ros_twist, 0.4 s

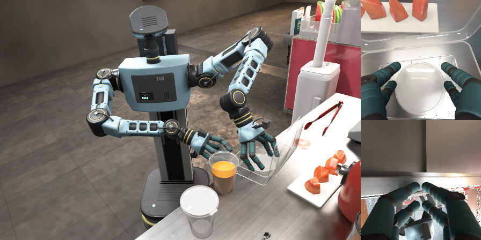R 439 310 893, 32 89 -31, -94 34 0, 2, tips 19 -9 131, 19 9 131, -19 10 131, -19 -9 131. L 514 432 928, 43 44 -79, 72 -70 0, 66, tips 19 41 131, 19 -41 131, -19 -52 131, -19 50 131. Camera 1189 284 1510, -84 -14 -52, -10 99 -10

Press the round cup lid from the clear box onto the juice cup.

right_twist: {linear: {x: 0.000, y: 0.000, z: 0.000}, angular: {x: 0.00, y: 0.00, z: 0.00}}
right_gripper: {position: 0.002}
right_thumb: {thumb_x: 0.000, thumb_y: 0.000, thumb_z: 0.000}
right_index: {index_x: 0.000, index_y: 0.000, index_z: 0.000}
right_middle: {middle_x: 0.000, middle_y: 0.000, middle_z: 0.000}
right_ring: {ring_x: 0.000, ring_y: 0.000, ring_z: 0.000}
left_twist: {linear: {x: 0.000, y: 0.000, z: 0.000}, angular: {x: 0.00, y: 0.00, z: 0.00}}
left_gripper: {position: 0.065}
left_thumb: {thumb_x: 0.000, thumb_y: 0.000, thumb_z: 0.000}
left_index: {index_x: 0.000, index_y: 0.000, index_z: 0.000}
left_middle: {middle_x: 0.000, middle_y: 0.000, middle_z: 0.000}
left_ring: {ring_x: 0.000, ring_y: 0.000, ring_z: 0.000}
